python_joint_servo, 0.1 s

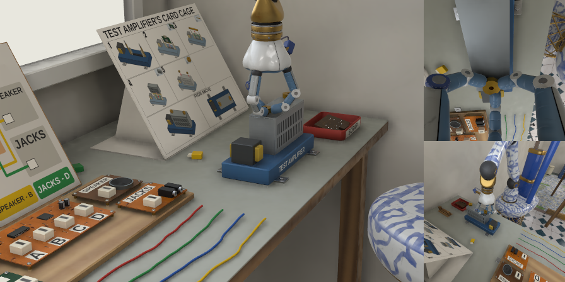R joints 20 16 45 107 -14 62 -133, 447 128 111, 0 -1 -100, -96 27 0, 18, tips 0 -22 132, 12 7 131, -13 9 132. Torso joints 407. Camera -461 1105 503, 70 -64 -32, -68 -73 -2
arm.servo_j([0.341, 0.287, 0.784, 1.864, -0.237, 1.087, -2.328])
arm.gripper.move(0.018)
arm.move_thumb(0.000, -0.022, 0.132)
arm.move_index(0.012, 0.007, 0.131)
arm.move_middle(-0.013, 0.009, 0.132)
torso.move(0.407)

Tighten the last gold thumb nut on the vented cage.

arm.servo_j([0.253, 0.274, 0.681, 1.853, -0.202, 1.086, -1.819])
arm.gripper.move(0.003)
arm.move_thumb(0.000, -0.012, 0.127)
arm.move_index(-0.001, 0.000, 0.122)
arm.move_middle(0.000, 0.000, 0.122)
